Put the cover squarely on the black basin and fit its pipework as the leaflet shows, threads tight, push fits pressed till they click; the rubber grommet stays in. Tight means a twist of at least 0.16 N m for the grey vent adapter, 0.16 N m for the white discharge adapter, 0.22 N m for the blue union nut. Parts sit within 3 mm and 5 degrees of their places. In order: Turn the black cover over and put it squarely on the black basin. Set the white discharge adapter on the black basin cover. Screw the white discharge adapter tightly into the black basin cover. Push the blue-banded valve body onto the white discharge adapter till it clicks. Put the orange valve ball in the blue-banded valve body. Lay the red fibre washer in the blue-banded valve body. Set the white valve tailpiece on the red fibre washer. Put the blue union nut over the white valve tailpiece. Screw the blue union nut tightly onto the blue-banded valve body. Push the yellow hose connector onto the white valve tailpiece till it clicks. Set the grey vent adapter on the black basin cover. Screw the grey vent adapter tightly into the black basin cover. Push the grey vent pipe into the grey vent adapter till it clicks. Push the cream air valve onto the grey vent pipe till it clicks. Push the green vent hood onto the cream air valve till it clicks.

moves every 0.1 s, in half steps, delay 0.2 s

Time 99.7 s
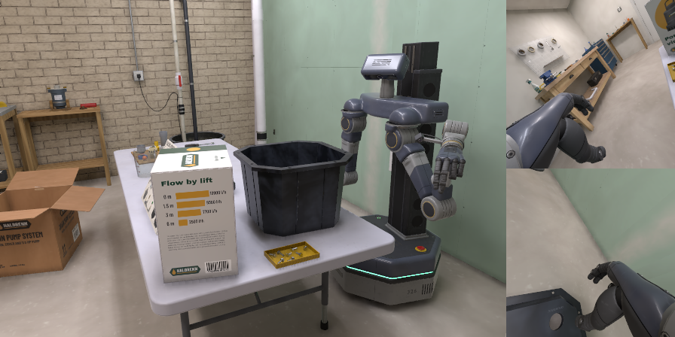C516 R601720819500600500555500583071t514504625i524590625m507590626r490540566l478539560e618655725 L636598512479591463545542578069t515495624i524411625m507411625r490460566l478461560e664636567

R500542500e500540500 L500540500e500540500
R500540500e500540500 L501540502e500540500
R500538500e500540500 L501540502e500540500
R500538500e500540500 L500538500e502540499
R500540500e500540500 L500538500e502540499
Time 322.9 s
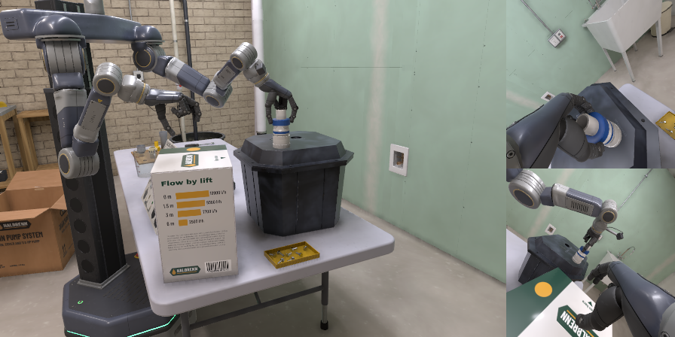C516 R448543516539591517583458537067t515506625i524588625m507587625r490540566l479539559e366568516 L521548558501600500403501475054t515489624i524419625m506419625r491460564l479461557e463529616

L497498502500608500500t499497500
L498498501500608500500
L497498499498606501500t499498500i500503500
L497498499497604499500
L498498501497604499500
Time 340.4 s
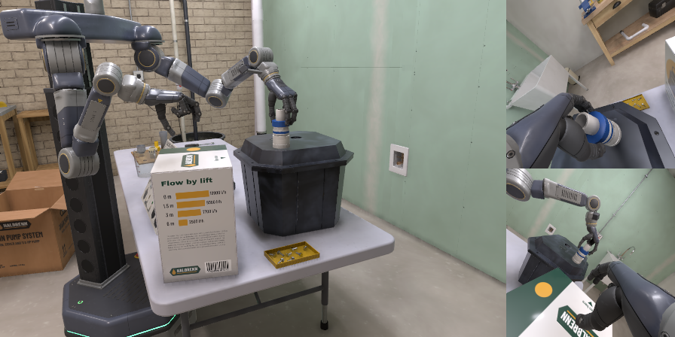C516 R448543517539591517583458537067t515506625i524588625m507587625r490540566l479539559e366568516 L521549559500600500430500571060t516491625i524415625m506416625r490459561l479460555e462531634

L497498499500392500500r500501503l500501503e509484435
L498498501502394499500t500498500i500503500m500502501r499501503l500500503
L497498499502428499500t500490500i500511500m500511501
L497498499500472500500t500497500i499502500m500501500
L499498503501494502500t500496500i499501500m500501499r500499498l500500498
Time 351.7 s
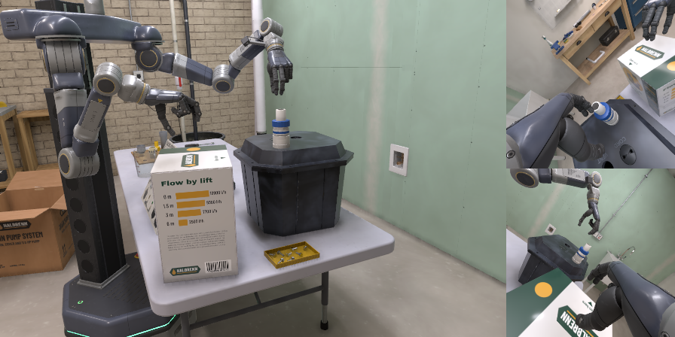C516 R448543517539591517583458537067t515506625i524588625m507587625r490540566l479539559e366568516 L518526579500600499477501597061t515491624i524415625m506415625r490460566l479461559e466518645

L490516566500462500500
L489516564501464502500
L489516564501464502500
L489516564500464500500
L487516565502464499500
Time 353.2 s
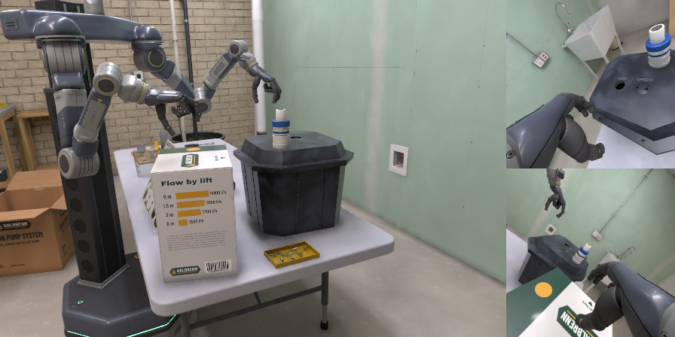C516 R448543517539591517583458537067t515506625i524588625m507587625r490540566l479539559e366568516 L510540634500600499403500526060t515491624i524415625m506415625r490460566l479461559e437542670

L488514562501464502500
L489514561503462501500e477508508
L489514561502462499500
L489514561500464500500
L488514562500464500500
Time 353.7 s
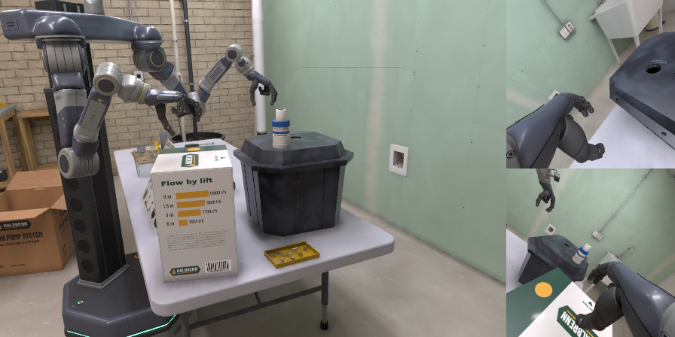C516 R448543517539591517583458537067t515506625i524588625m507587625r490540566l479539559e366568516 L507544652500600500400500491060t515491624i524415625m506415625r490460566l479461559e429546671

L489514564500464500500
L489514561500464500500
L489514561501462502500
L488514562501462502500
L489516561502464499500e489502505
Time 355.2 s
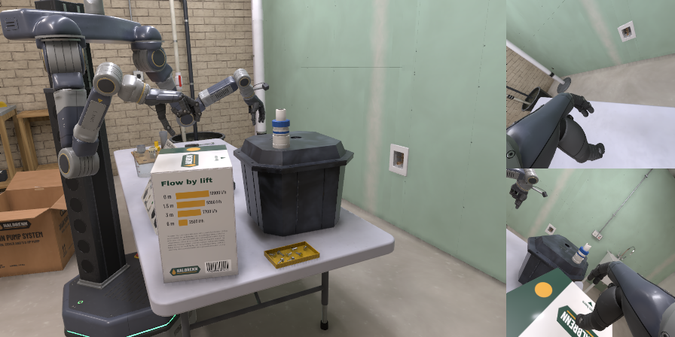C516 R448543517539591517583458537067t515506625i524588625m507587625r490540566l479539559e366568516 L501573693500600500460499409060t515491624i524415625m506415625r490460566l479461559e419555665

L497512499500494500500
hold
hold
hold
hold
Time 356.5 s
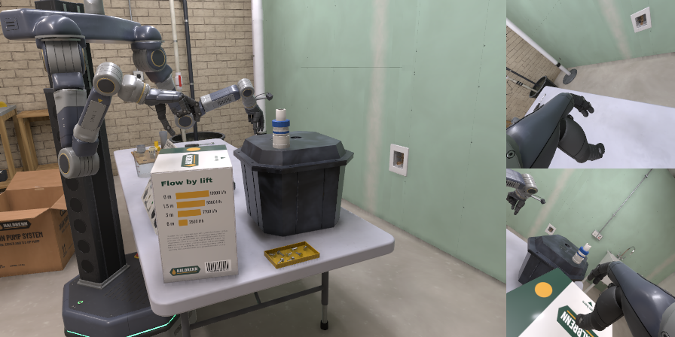C516 R448543517539591517583458537067t515506625i524588625m507587625r490540566l479539559e366568516 L501581693499600500470500405060t515491624i524415625m506415625r490460566l479461559e419557663

B490523520
B487530526
B483537531
B480543536
B478547540
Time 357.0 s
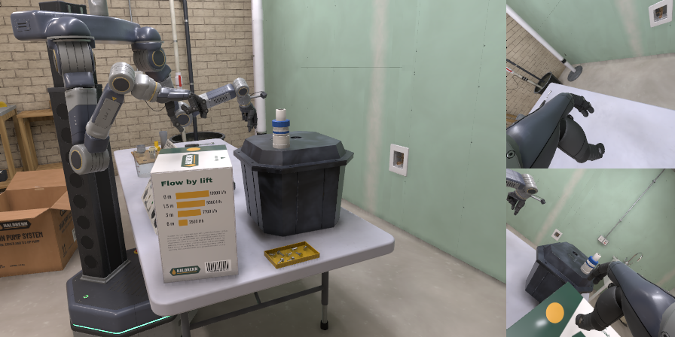C516 R451543536537591520580458543067t515506625i524588625m507587625r490540566l479539559e369568527 L492581716499600500477500403060t515491624i524415625m506415625r490460566l479461559e413557677

B476551544
L498498501 B473555548
B472558551
B471560552
B470562553
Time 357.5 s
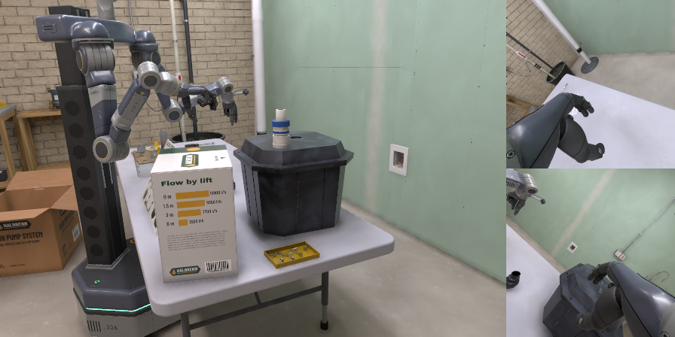C516 R454543583533591526572458556067t515506625i524588625m507587625r490540566l479539559e374568559 L463581767499600500493500400060t515491624i524415625m506415625r490460566l479461559e394557714

B469563554
B470562554
B471560553
B472558551
B473556548
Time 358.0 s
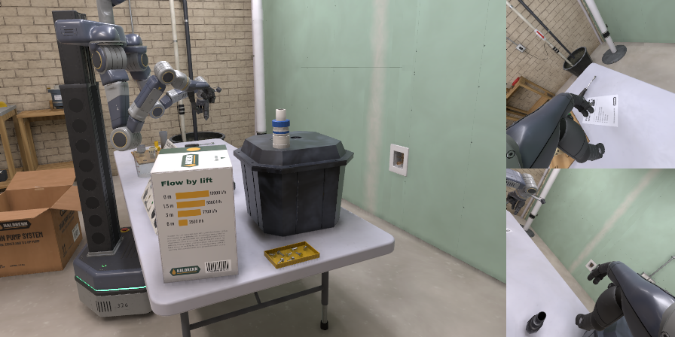C516 R446543641527591532559458569067t515506625i524588625m507587625r490540566l479539559e373568600 L417581823500600499514499401060t515491624i524415625m506415625r490460566l479461559e360557756

B475552545
B477548541
B480543537
B483537531
B487530526
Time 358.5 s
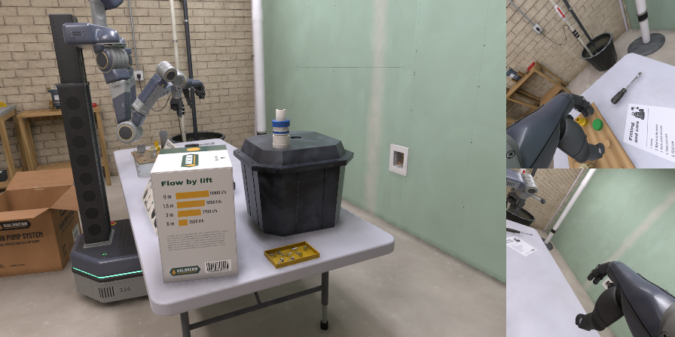C516 R430543687521591536545458578067t515506625i524588625m507587625r490540566l479539559e365568635 L370581861500600499531499405060t515491624i524415625m506415625r490460566l479461559e324557786

B490524520
B493517515
B495509508
hold
hold
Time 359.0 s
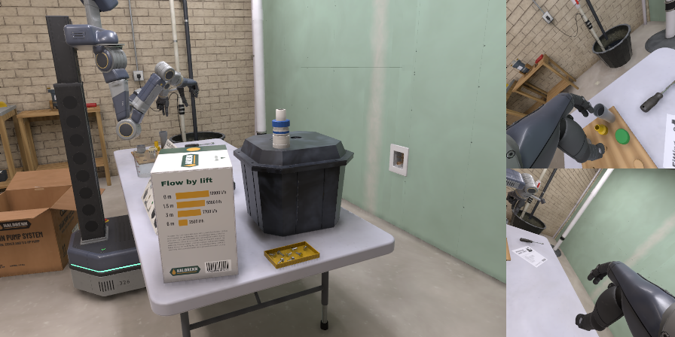C516 R420543707518591538539458582067t515506625i524588625m507587625r490540566l479539559e359568652 L346581876500600499539499408060t515491624i524415625m506415625r490460566l479461559e304557799

hold
hold
hold
hold
hold
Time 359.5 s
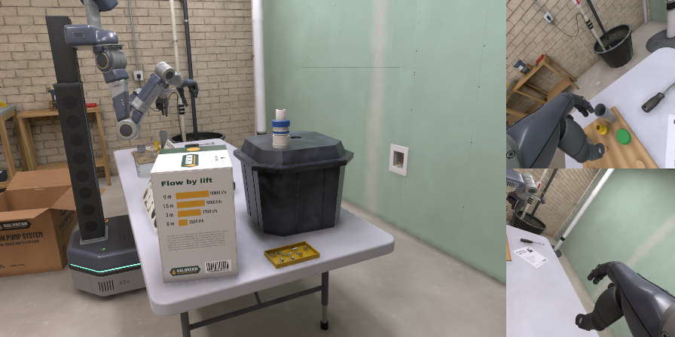C516 R420543707518591538539458582067t515506625i524588625m507587625r490540566l479539559e358568653 L346581876500600500539500408060t515491624i524415625m506415625r490460566l479461559e303557799

hold
L478514507
L452532518500498500500
L433546526500492500500
L425556531502488499500
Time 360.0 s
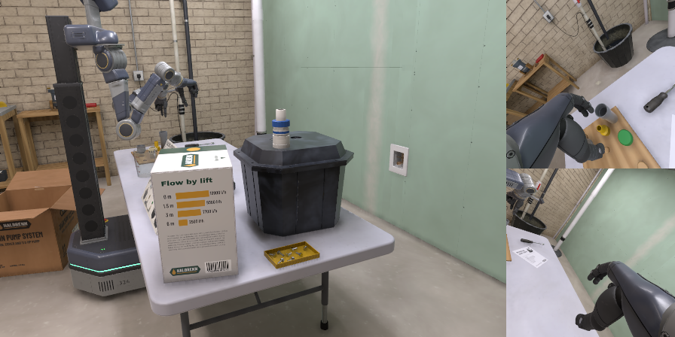C516 R420543707518591538539458582067t515506625i524588625m507587625r490540566l479539559e358568653 L342584877500600499539500408060t515491624i524415625m506415625r490460566l479461559e302557798

L424562529502480499500
L432566527500474500500
L454574517501480502500
L477578508503488501500e500502496
L491580501e501502497
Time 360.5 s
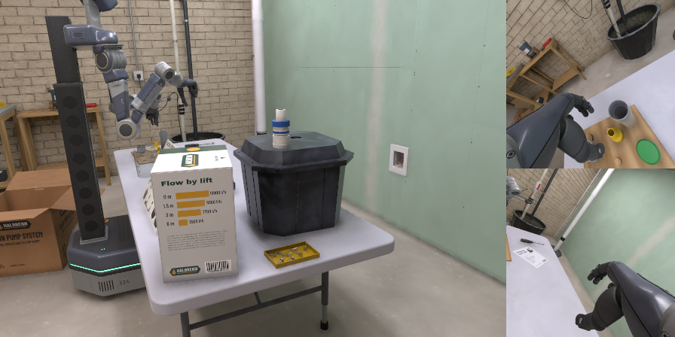C516 R420543707518591538539458582067t515506625i524588625m507587625r490540566l479539559e358568653 L323601885500600499554499416060t515491624i524415625m506415625r490460566l479461559e299559794

L497574499
L501556497
L499534498
L499514498
L499502498
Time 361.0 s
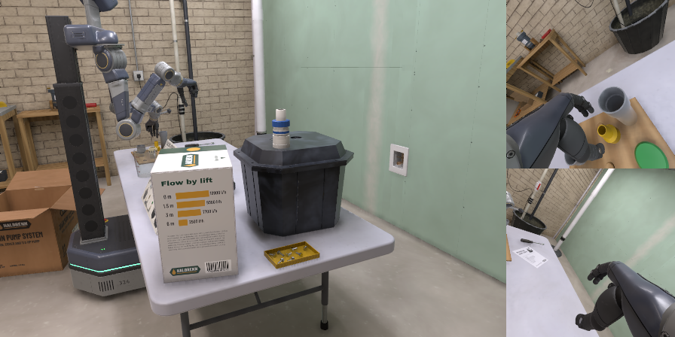C516 R420543707518591538539458582067t515506625i524588625m507587625r490540566l479539559e358568653 L321620886500600500557500418060t515491624i524415625m506415625r490460566l479461559e300560794

hold
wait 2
L501514497500504500500
L501532497500506500500
L501542497500506500500
L499544498
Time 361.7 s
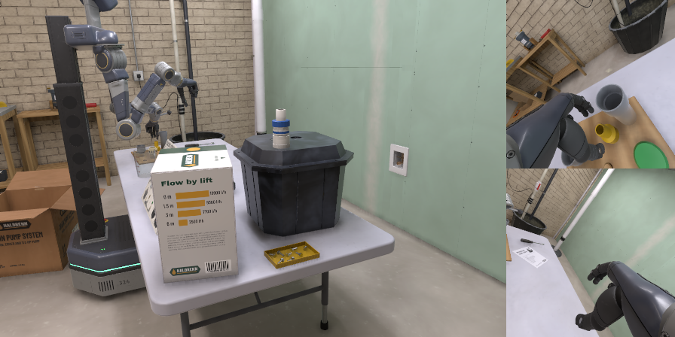C516 R420543707518591538539458582067t515506625i524588625m507587625r490540566l479539559e358568653 L321623886500600500556500417060t515491624i524415625m506415625r490460566l479461559e300560794

L499546498
L499544498t500495500i500504500m500504500
L499536498t500487500i500512500m500512500
L499526498i500512500m500512500
L500512500t500489500i500512500m500512500
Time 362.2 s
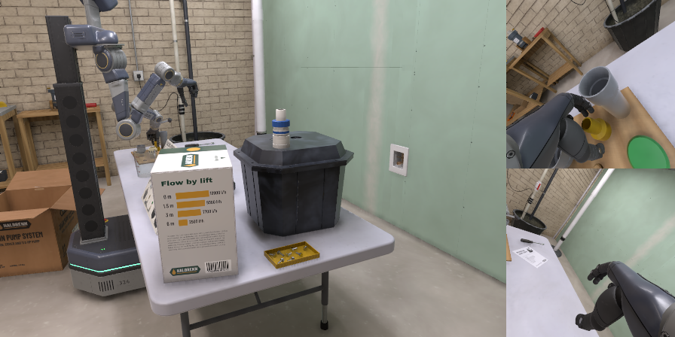C516 R420543707518591538539458582067t515506625i524588625m507587625r490540566l479539559e358568653 L321636886500600500554500416058t515490624i524416625m506416625r490460566l479461559e303559796

L499502498t500491500i500512500m500511500
Lt501494499i500503499m500502499
Lt502477494i498508497m499508496r500500498l500500498
Lt504462486i497515495m499514494r500500497
Lt504461484i497519494m499518493l501500497
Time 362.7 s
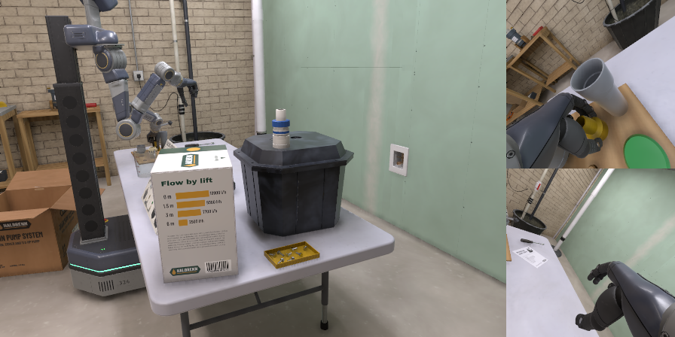C516 R420543707518591538539458582067t515506625i524588625m507587625r490540566l479539559e358568653 L321639886500600500554500416036t515481625i524430626m507429626r490460566l479461559e304558797

Lt505460484i498523493m500521492r500500497
Lr500500497l501499498
Lt504461484r500500497l500500498
Lr500500497l500500498
L500496500
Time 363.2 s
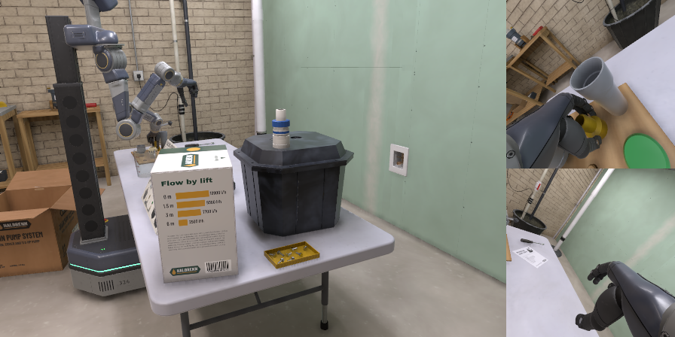C516 R420543707518591538539458582067t515506625i524588625m507587625r490540566l479539559e358568653 L321640886500600500554500416033t515477624i525429625m506429625r490460561l479460556e304558797

L500474500r500499498l500499498
L499448498500504500500
L499422498500508500500e473508479
L499404498500510500500t506460483r499499498l500499498
L499394498500510500500
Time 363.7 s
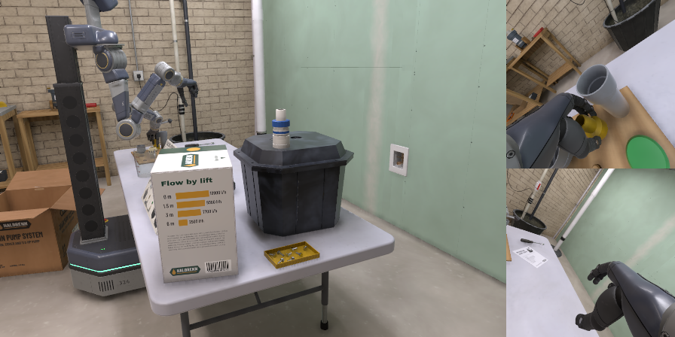C516 R420543707518591538539458582067t515506625i524588625m507587625r490540566l479539559e358568653 L321634886500600500553500415033t514477624i525429625m506429625r491459558l479459553e302559795

L501394497500510500500
L506394494500512500500r500498499
L512394490500516500500e486496504
L521398482500520500500e485494507
L531402473500524500500e490494506
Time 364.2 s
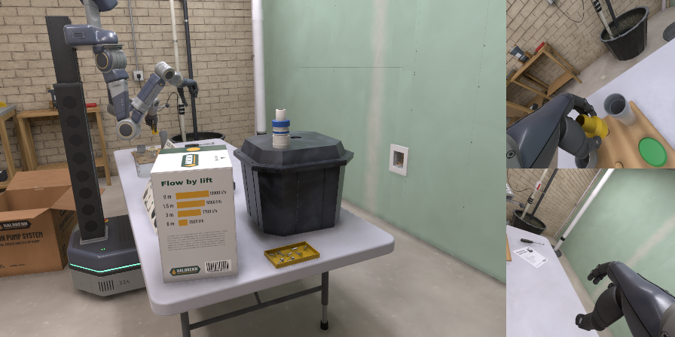C516 R420543707518591538539458582067t515506625i524588625m507587625r490540566l479539559e358568653 L322606885500600500544500410033t515477624i525429625m506429625r490458556l478458551e297561791

L543412463499528498500
L552422455497532499500
L561434447498534501500
L566444444500536500500
L570456439500536500500e504500502
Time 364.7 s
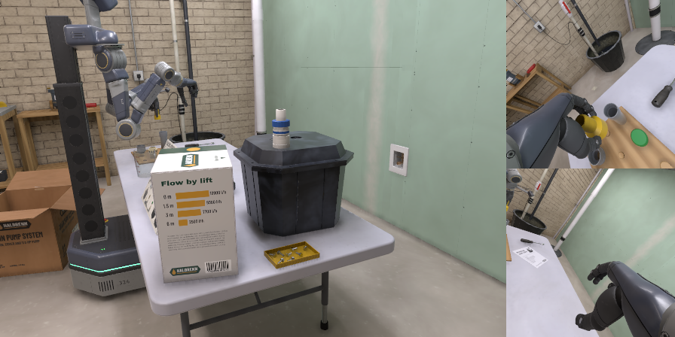C516 R420543707518591538539458582067t515506625i524588625m507587625r490540566l479539559e358568653 L332581877500600500521500402033t515477624i525429625m506429625r490457556l478458551e295560792

L572464438500536500500e504498507
L573466439499536498500e508498509
L573468439499536498500t507460483i495523493e511494514
L572468438500536500500
L572466438500536500500
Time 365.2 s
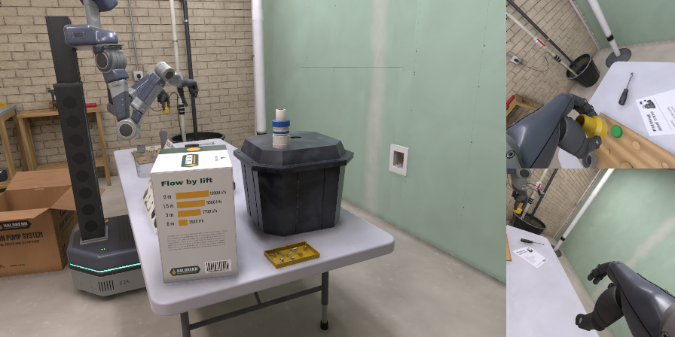C516 R420543707518591538539458582067t515506625i524588625m507587625r490540566l479539559e358568653 L352569861500600500486500401033t515477624i525429625m506429625r490457556l478458551e297560793

L572466438499536498500
L573466437499536498500
L573466437500538500500t502460483m500519493e526478538
L575466436500538500500e533474541
L575466436499536498500e541472538
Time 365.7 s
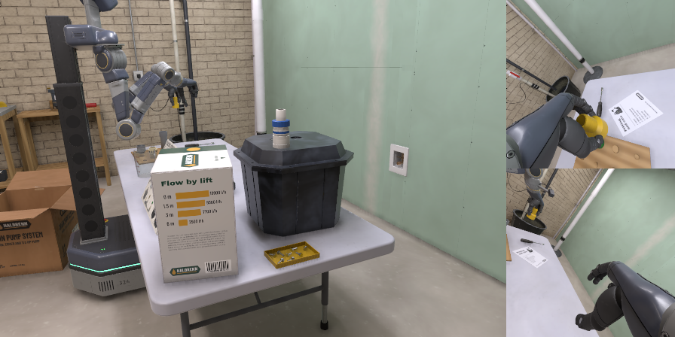C516 R420543707518591538539458582067t515506625i524588625m507587625r490540566l479539559e358568653 L373560844500600500453500412034t519478624i523428625m506430625r490457556l478458551e303557799

L575466436499534498500
L575466436499534498500t501460484
L577464435500536500500
L577464435500536500500
L575466436499534498500e562462522
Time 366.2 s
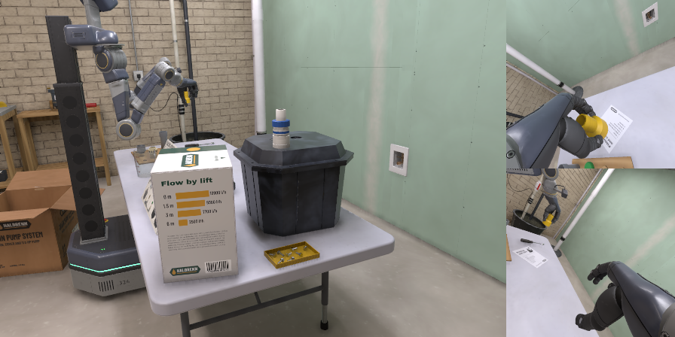C516 R420543707518591538539458582067t515506625i524588625m507587625r490540566l479539559e358568653 L394551826500600500426500433034t518477624i523428625m506429625r490457556l478458551e314550809

L575466436499534498500e561460518
L575464436499534498500e566458510
L575464436499534498500
L575466436499534498500t502460483i498523493
L575466436502534499500
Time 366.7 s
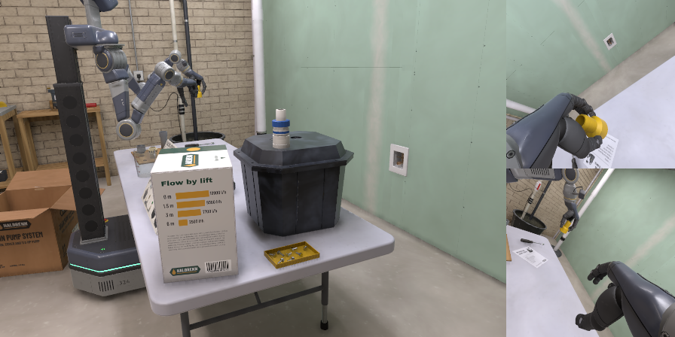C516 R420543707518591538539458582067t515506625i524588625m507587625r490540566l479539559e358568653 L416542808500600500408500462034t516477624i523428625m506429625r490457556l478458551e332538814

L575466436502534499500
L573466437499532498500
L570466439499532498500
L559472448499526498500e551456479
L544478460499520498500
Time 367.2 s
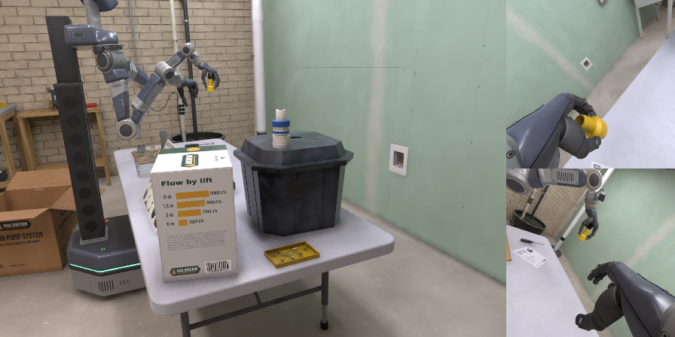C516 R420543707518591538539458582067t515506625i524588625m507587625r490540566l479539559e358568653 L437532791499600500400499494033t513477624i524429625m506428625r490457556l478458551e352526811

L520488480
hold
hold
hold
hold
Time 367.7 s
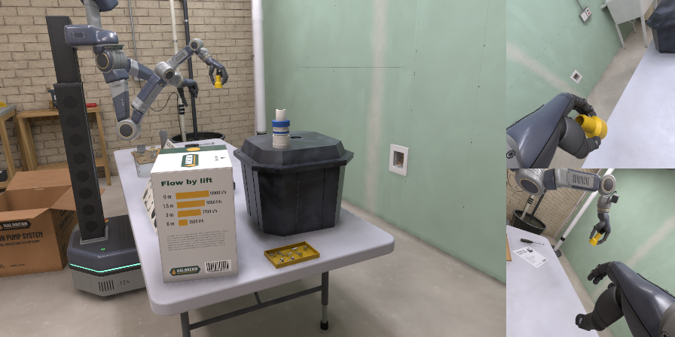C516 R420543707518591538539458582067t515506625i524588625m507587625r490540566l479539559e358568653 L448528782500600500400500509033t513477624i524429625m506428625r490457556l478458551e360519807

Lt506460484m499521492
L497500502
hold
hold
hold
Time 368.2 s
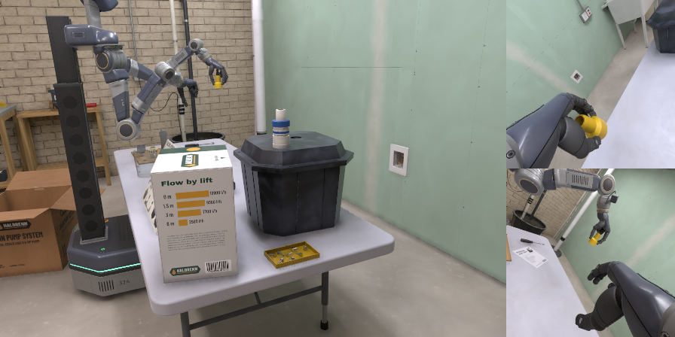C516 R420543707518591538539458582067t515506625i524588625m507587625r490540566l479539559e358568653 L447528782500600500400500509033t513477624i524429625m505428625r490457556l478458551e360519807

hold
B502496497
Lt507460484 B505489491
B508481485
B510474479
L502498492503502501500 B513467473
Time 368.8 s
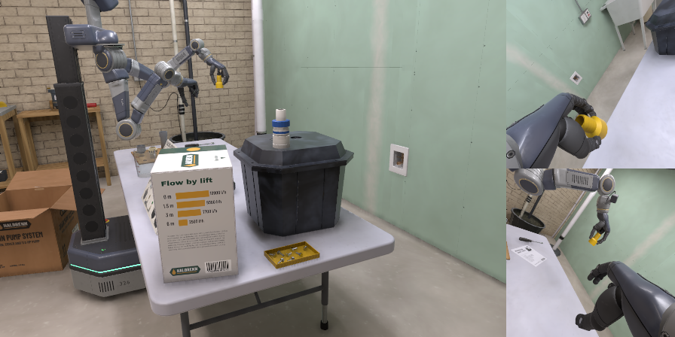C516 R422542703519591537540458581067t515506625i524588625m507587625r490540566l479539559e359568651 L451528778500600499401500510033t515477624i524429625m505429625r490457556l478458551e363519805

B515461467
B517455462
B519450458
B521445455
B522441452
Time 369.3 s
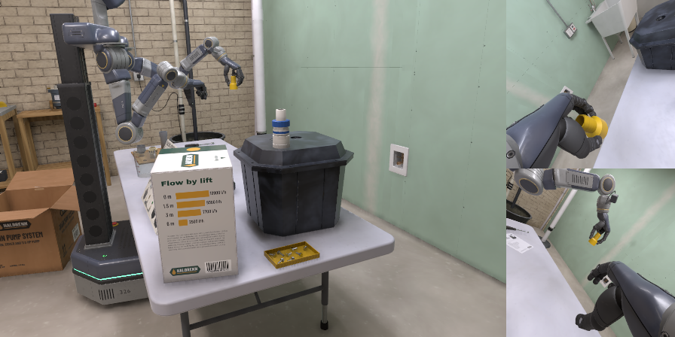C516 R436543672523591535550458576067t515506625i524588625m507587625r490540566l479539559e367568630 L474528743500600500403500523033t516477624i524429625m505429625r490457556l478458551e388519783

B523438449
B524437448
Lt504460484 B524436447
L497498499 B524435447
B524436447
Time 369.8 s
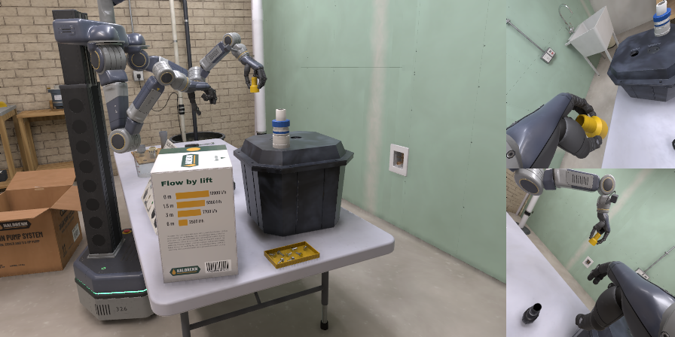C516 R450543619530591530564458565067t515506625i524588625m507587625r490540566l479539559e374568593 L501528682500600500409500542033t516477624i524429625m505429625r490457556l478458551e424519739

B523438448
B522441450
B521444454
B520448458
B518453461
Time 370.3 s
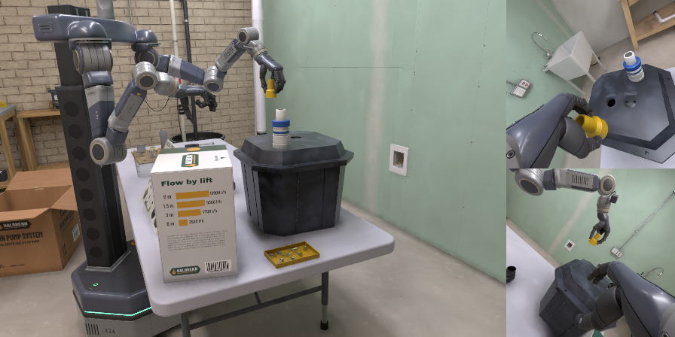C516 R454543564535591524575458551067t515506625i524588625m507587625r490540566l479539559e374568553 L516528615500600501419500559033t516477624i524429625m505429625r490457556l478458551e452519686

Lt503460483 B516459466
B514465471
B512472477
B509480482
B505487489
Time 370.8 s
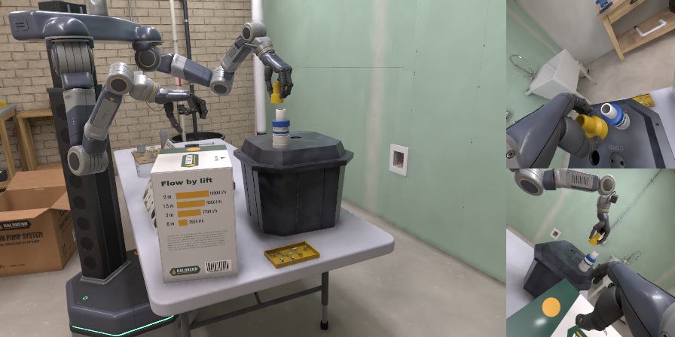C516 R450543526538591519581458540067t515506625i524588625m507587625r490540566l479539559e369568524 L519528568500600501428500569033t514477624i524429625m505429625r490457556l478458551e465519645

B502494495
hold
hold
hold
hold
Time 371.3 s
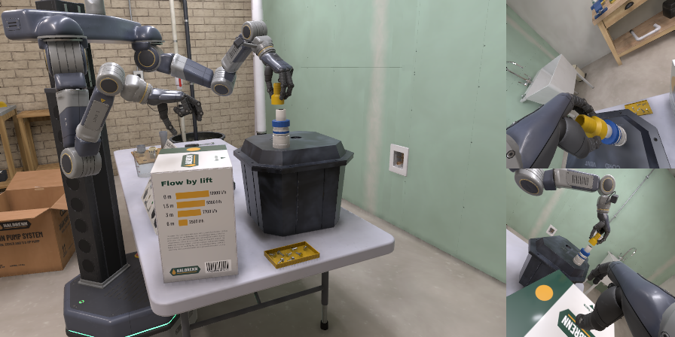C516 R449543519539591518582458538067t515506625i524588625m507587625r490540566l479539559e367568517 L519528559500600500430500571033t514477624i524429625m505429625r490457556l478458551e468519634

hold
hold
hold
L504506500
L511514495
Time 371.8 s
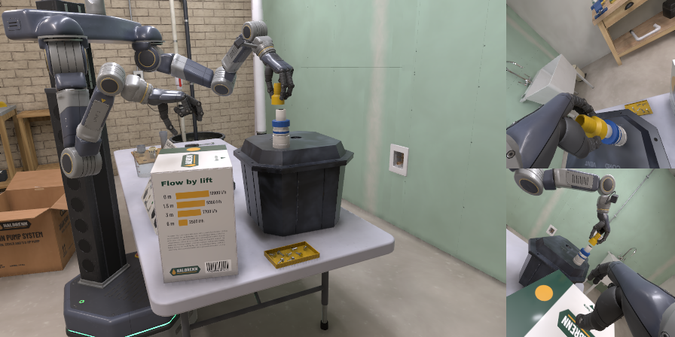C516 R449543519538591518582458538067t515506625i524588625m507587625r490540566l479539559e367568517 L519528559500600500430500571033t514477624i524429625m505429625r490457556l478458551e468519634

L508522495
L503524498
L500524500
L498522501
L498512501
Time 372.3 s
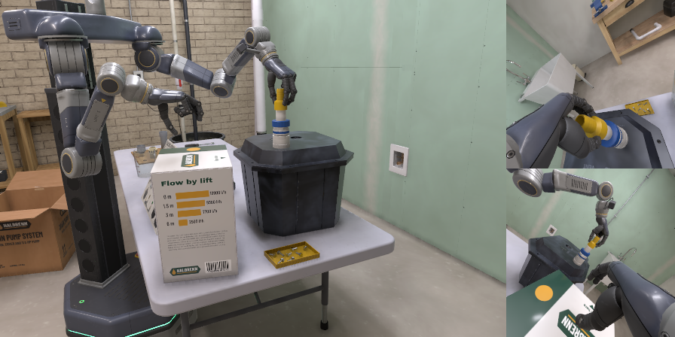C516 R449543519538591518582458538067t515506625i524588625m507587625r490540566l479539559e367568517 L521533558500600500430500571033t514477624i524429625m505429625r490457556l478458551e467521633

hold
hold
L498514501
L498524501
L498530501
